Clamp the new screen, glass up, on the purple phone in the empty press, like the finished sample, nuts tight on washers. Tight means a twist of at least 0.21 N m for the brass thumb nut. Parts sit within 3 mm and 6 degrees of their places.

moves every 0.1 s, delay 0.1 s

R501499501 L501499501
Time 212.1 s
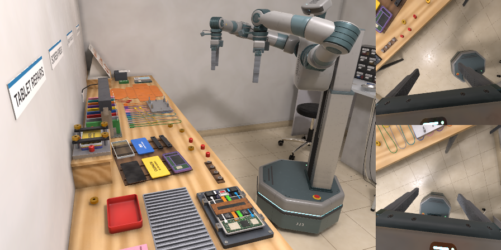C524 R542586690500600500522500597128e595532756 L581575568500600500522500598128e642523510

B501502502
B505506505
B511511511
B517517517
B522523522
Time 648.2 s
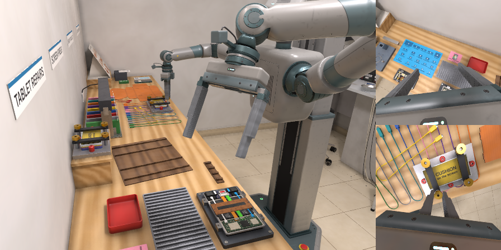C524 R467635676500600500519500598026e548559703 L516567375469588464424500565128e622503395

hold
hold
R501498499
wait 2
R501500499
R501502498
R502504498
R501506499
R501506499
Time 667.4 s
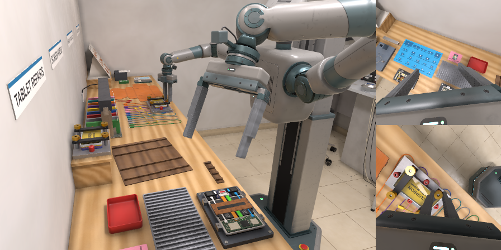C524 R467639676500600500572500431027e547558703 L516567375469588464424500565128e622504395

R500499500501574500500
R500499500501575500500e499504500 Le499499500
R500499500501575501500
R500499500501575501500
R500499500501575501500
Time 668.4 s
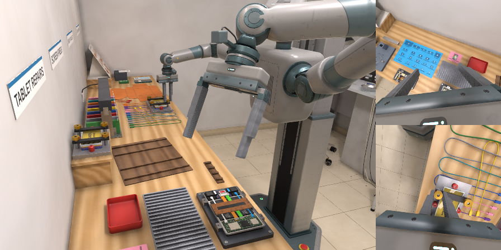C524 R467639675500600500406500466027e547558703 L516567375469588464424500565128e622504395

R500499500501575500500
R500499500500573500500
R500499500500564500500
R501499500500553500510
R501499500500536500509
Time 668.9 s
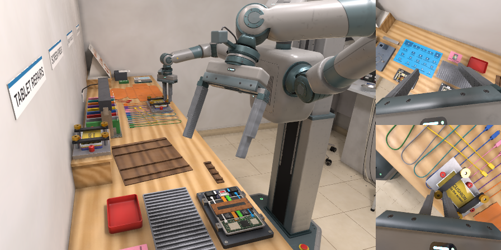C524 R467639675500600500415500553027e547558703 L516567375469588464424500565128e622504395

R501499500500521500500
hold
hold
hold
hold
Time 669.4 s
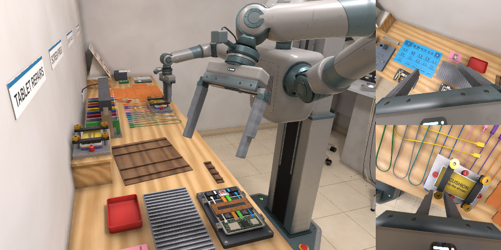C524 R467639675500600500443500582036e547558702 L516567375469588464424500565128e622504395

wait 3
R501499500500488500500
R501499500500474500500e499504500
R501499500500455500500
R501499500500441500500
R501499500500432500500
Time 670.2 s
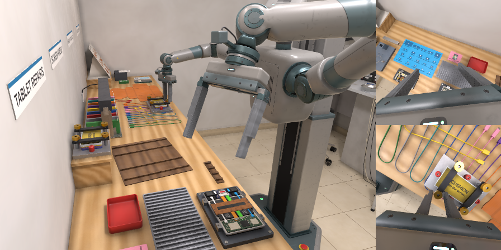C524 R467639676500600500426500568036e547558703 L516567375469588464424500565128e622504395

R501499500500428500500
R501499500500426500500
R501499500500425500500
R501499500500425500500
R501499500499425500500
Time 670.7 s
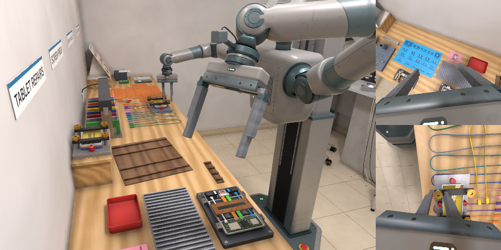C524 R467639676501600500402501479036e547558702 L516567375469588464424500565128e622504396

R501499500499426500500
R500499500499426500500
R500499500500426501500
R501499499500425501500e500503500 Le499500499
R501499499500425500500
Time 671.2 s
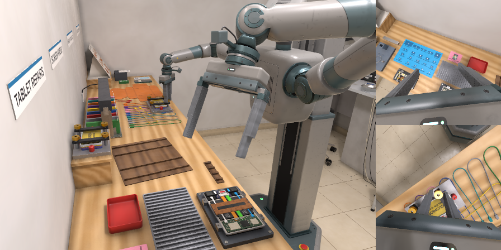C524 R467639676501600500457500410036e546558702 L516567375469588464424500565128e622504396

R501498500500425500500
R501499500500425500500
R501499500500425500500
R501499500500425500500
R501499500500426500500
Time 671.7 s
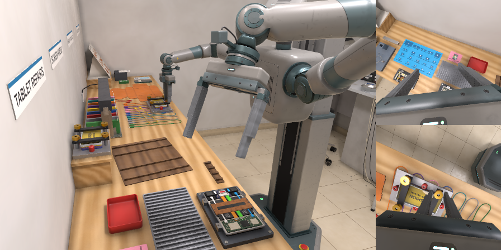C524 R467639676500600500563500422036e547558703 L516567375469588464424500565128e622504395

R501499500500426500500
R501499500500426500500
R501499500500425500500
R501499500500425500500
R501498500500425499500
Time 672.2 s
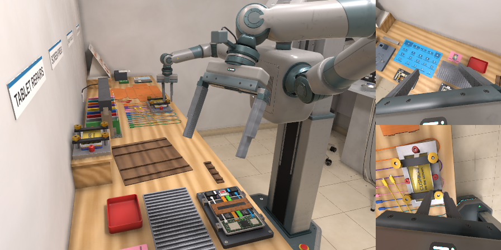C524 R467639676500600500600500502036e547558703 L516567375469588464424500565128e622504395

R501499500500425499500e498504500 Le499500499
R501499500500425500500
R501499499500427500500
R501499499500436500500
R501499499500448500485
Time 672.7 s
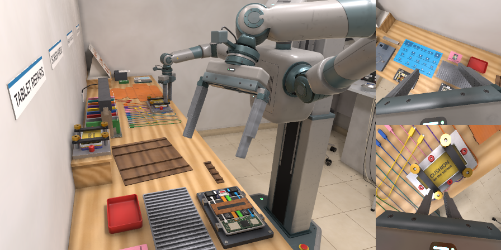C524 R467639676500600500542500591036e547558703 L516567375469588464424500565128e622504395

R501499500500465500500
R501499500500479500500
hold
R501499500500496500492
hold
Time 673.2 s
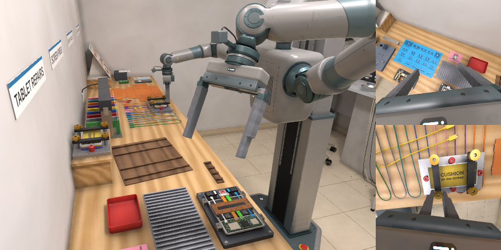C524 R467639676500600500494500600026e547558703 L516567375469588464424500565128e622504395

hold
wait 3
R500499500500512500500
R500499500500527500500
R500499500500545500500
R501499500500559500500
